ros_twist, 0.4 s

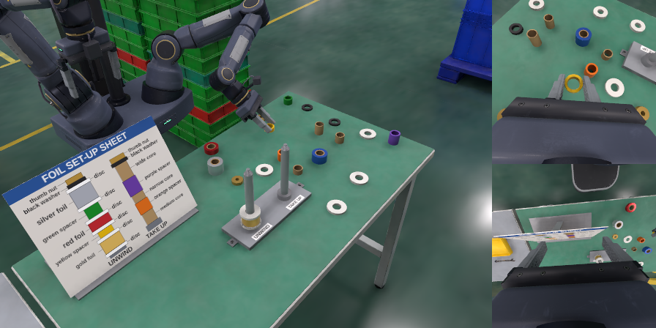R 372 -245 1215, 0 0 -100, 0 100 0, 110. L 516 237 894, 64 30 -71, 43 -90 0, 35. Base. Camera 1282 -653 1699, -54 55 -64, 73 68 -4

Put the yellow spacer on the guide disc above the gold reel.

right_twist: {linear: {x: 0.000, y: -0.001, z: 0.000}, angular: {x: 0.00, y: 0.00, z: 0.00}}
right_gripper: {position: 0.110}
left_twist: {linear: {x: 0.110, y: -0.179, z: 0.112}, angular: {x: -0.01, y: 0.01, z: -0.49}}
left_gripper: {position: 0.025}
cmd_vel: {linear: {x: 0.000, y: 0.000}, angular: {z: 0.000}}
